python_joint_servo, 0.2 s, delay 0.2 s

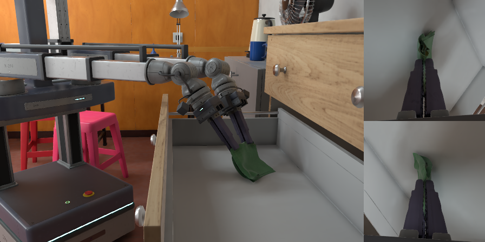R joints -18 168 177 -4 -51 -66, 906 92 638, 61 15 -78, -79 14 -60, 3. L joints 3 152 163 15 -54 -96, 907 158 637, 60 -19 -78, 80 9 59, 3. Torso joints 334. Camera 1357 -586 922, -66 70 -26, 73 68 0
right.servo_j([-0.310, 0.168, 0.177, -0.061, -0.894, -1.152])
right.gripper.move(0.003)
left.servo_j([0.045, 0.152, 0.163, 0.270, -0.942, -1.677])
left.gripper.move(0.003)
torso.move(0.334)

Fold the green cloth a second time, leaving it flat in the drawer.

right.servo_j([-0.291, 0.186, 0.194, 0.061, -1.192, -1.236])
right.gripper.move(0.004)
left.servo_j([0.044, 0.171, 0.182, 0.216, -1.251, -1.648])
left.gripper.move(0.004)
